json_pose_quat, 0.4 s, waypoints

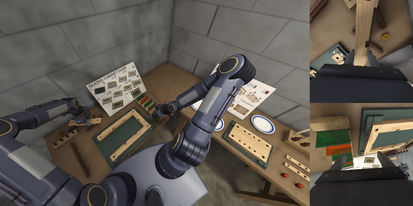R 388 -200 101, 49 43 -76, -44 87 21, 98. L 553 232 75, 0 0 -100, 93 -37 0, 40. Base. Camera 39 -34 768, 52 -27 -81, -46 -89 0
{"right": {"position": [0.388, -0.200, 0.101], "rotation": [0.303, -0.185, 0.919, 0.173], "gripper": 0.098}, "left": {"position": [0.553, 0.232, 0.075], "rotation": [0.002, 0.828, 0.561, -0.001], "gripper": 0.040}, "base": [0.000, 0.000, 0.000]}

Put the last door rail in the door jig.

{"right": {"position": [0.354, -0.276, 0.086], "rotation": [0.455, -0.133, 0.878, 0.070]}, "left": {"position": [0.435, 0.201, 0.059], "rotation": [0.003, 0.951, 0.310, -0.007], "gripper": 0.031}}
